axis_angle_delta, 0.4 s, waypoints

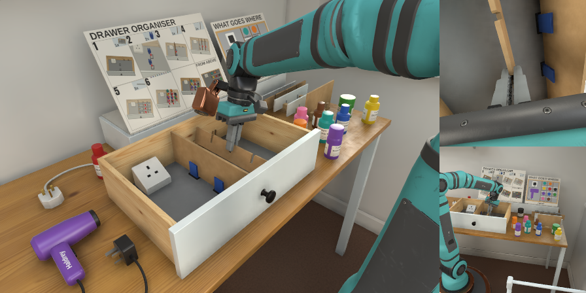R 503 77 88, -12 22 -97, -45 86 25, 6. Base. Camera -120 281 500, 82 -22 -53, -29 -96 -4

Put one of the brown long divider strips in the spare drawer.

position: -0.6 1.0 -1.6; rotation: -0.88 -0.47 0.00 14.8; gripper: 0.0
base: 0.0 0.0 0.0
